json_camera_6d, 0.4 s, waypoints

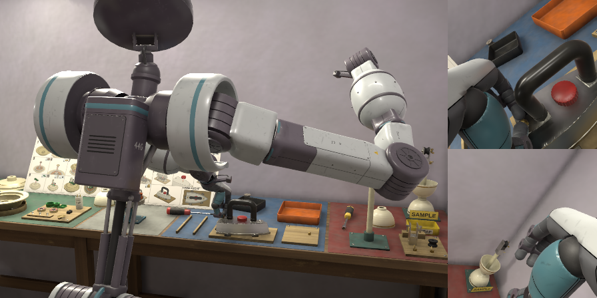R 560 -138 1665, 28 86 43, 68 -49 55, 46, tips 22 25 153, 34 91 155, 9 91 154. L -9 261 1815, 0 98 19, -38 17 -91, 0, tips 24 -44 134, 27 -69 136, 9 -56 79. Base. Camera 677, 0 -98 -20
{"right": {"position": [0.560, -0.138, 1.665], "rotation": [-0.684, -0.140, 0.716, 0.676, -0.492, 0.549], "gripper": 0.046, "thumb": [0.022, 0.025, 0.153], "index": [0.034, 0.091, 0.155], "middle": [0.009, 0.091, 0.154]}, "left": {"position": [-0.009, 0.261, 1.815], "rotation": [0.924, 0.069, -0.375, -0.381, 0.172, -0.908], "gripper": 0.000, "thumb": [0.024, -0.044, 0.134], "index": [0.027, -0.069, 0.136], "middle": [0.009, -0.056, 0.079]}, "base": [0.000, 0.000, 0.000]}

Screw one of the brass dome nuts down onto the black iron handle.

{"right": {"position": [0.561, -0.137, 1.666], "rotation": [-0.684, -0.141, 0.716, 0.676, -0.492, 0.549], "gripper": 0.046, "thumb": [0.022, 0.025, 0.153], "index": [0.034, 0.091, 0.154], "middle": [0.009, 0.091, 0.154]}, "left": {"position": [-0.008, 0.263, 1.811], "rotation": [0.930, -0.066, 0.361, 0.367, 0.185, -0.912], "gripper": 0.000, "thumb": [0.025, -0.048, 0.132], "index": [0.028, -0.065, 0.134], "middle": [0.009, -0.054, 0.091]}, "base": [0.000, 0.000, 0.000]}
